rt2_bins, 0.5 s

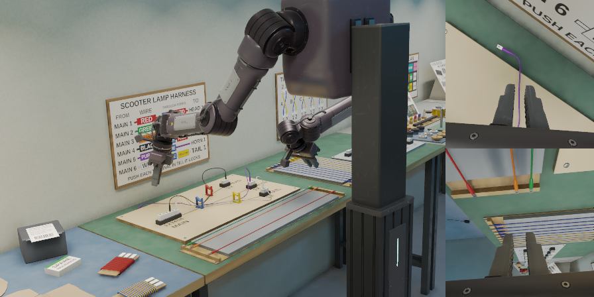R 328 -232 894, 9 -70 -71, 99 13 0, 15. L 648 240 876, 21 15 -97, 60 -80 0, 12. Base. Camera -939 1242 1442, 75 -62 -24, -65 -76 -5

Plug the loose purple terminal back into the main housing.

0 128 128 98 128 128 128 220 128 128 98 128 128 128 227 128 128 128
